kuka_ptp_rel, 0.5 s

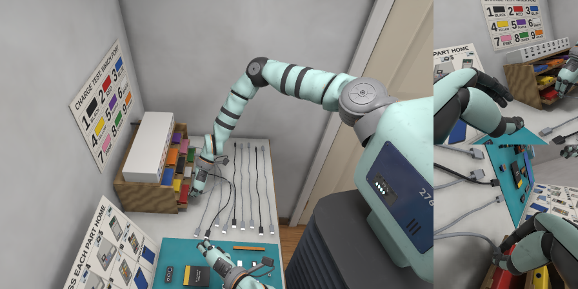R joints 65 70 -112 86 40 14 -4, 479 -349 46, 43 -12 -90, 30 95 1, 0, tips 12 31 104, 14 46 105, 5 38 53. L joints 44 28 -66 91 12 -13 80, 450 -99 142, 3 -72 -69, -78 42 -47, 26, tips 13 -20 104, 18 -58 105, 4 -58 105. Torso joints 325. Base. Camera 505 225 875, -14 -69 -71, -98 19 0

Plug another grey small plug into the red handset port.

R: PTP_REL {A1 0.06, A2 -0.09, A3 -0.11, A4 -0.14, A5 -0.04, A6 0.10, A7 0.08}
R: GRIP(6.6)
R: SET_thumb({thumb_x -0.9, thumb_y -8.7, thumb_z 1.0})
R: SET_index({index_x -1.2, index_y 9.4, index_z 0.8})
R: SET_middle({middle_x 0.1, middle_y -0.5, middle_z 3.3})
L: PTP_REL {A1 0.06, A2 -0.03, A3 -0.04, A4 -0.13, A5 0.03, A6 0.07, A7 0.00}
L: GRIP(26.1)
